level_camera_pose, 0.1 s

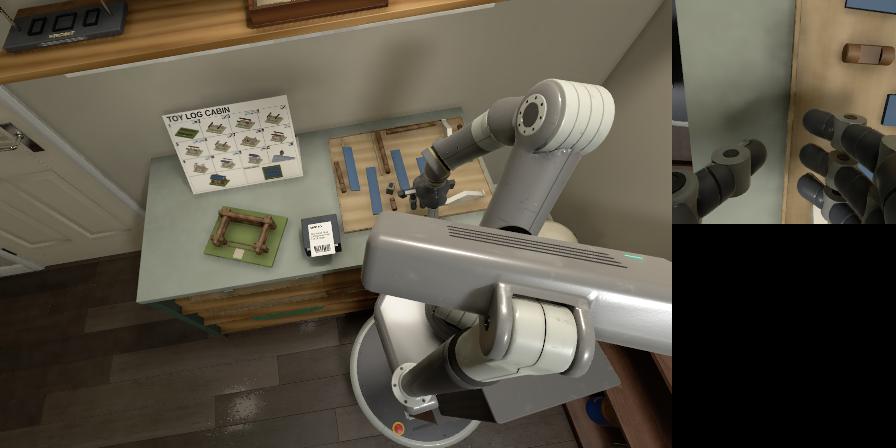R 213 1049 565, 0 100 0, -15 0 99, 26, tips 0 -26 176, 30 23 178, 0 23 178, -30 23 178. Base. Camera 1137, -7 89 45, 100 7 0
R553762391500600500485500599026t500500500i500500500m500500500r500500500 B500500500

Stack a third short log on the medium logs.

R553761392500600500482500598027t500499500i500502500m500502500r500502500
